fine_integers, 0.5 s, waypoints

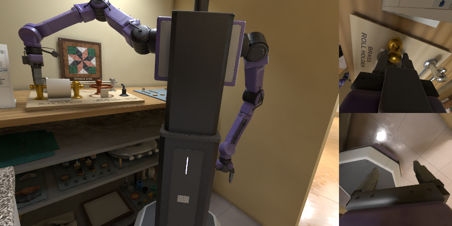R 199 -242 420, 0 0 -100, 0 -100 0, 94. L 19 740 958, 0 0 -100, 66 75 0, 41. Base. Camera -774 35 1082, 96 7 -27, 10 -99 7
19904,-24225,41967,31414,-2,0,9400,1865,73954,95764,10999,29418,18,4068,0,0,0

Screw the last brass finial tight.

19872,-24223,41984,31419,1,-9,9400,1865,73954,95764,7497,30429,10,70,4,-2,-3
